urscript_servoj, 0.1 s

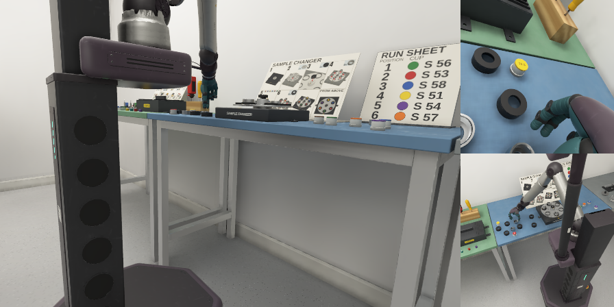R joints -21 45 19 100 2 2 -24, 482 364 865, 0 0 -100, 59 81 0, 58, tips 15 11 124, 24 83 126, 6 83 125, -10 40 66, -21 39 59. Torso joints 680. Base. Camera -217 -698 861, 62 77 -17, 78 -62 3
servoj([-0.3669, 0.7770, 0.3376, 1.7453, 0.0277, 0.0394, -0.4270])
rq_move(102)
set_thumb([0.015, 0.011, 0.124])
set_index([0.024, 0.083, 0.126])
set_middle([0.006, 0.083, 0.125])
set_ring([-0.010, 0.040, 0.066])
set_little([-0.021, 0.039, 0.059])
set_torso([0.680])
set_base([0.000, 0.000, 0.0000])

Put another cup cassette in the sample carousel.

servoj([-0.3670, 0.7993, 0.3367, 1.7467, 0.0238, 0.0162, -0.4303])
rq_move(103)
set_little([-0.022, 0.039, 0.060])
set_base([0.000, 0.000, 0.0001])
